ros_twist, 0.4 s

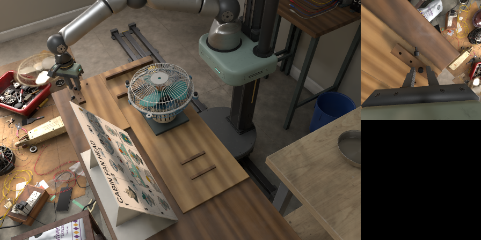R 731 -114 862, 0 0 -100, 74 -67 0, 28. Base. Camera 744 1024 1797, -27 -60 -76, -89 45 -4

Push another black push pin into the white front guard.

twist: {linear: {x: 0.000, y: 0.000, z: 0.002}, angular: {x: 0.00, y: 0.00, z: 0.00}}
gripper: {position: 0.000}
cmd_vel: {linear: {x: 0.000, y: 0.000}, angular: {z: 0.000}}
